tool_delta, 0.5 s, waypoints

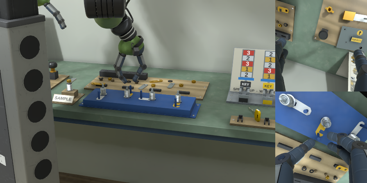R -35 473 1384, -7 100 -2, -95 -8 -32, 23, tips 0 -21 146, 12 20 147, -12 19 146. L -368 336 1613, 14 99 -2, -98 15 10, 126, tips 0 75 145, 12 -74 147, -12 -74 147. Base. Camera 552, -1 35 94, 100 1 0

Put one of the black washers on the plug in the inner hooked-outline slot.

R488493507500500500501t500500500m500500500 L500500500501500500500 B500500500
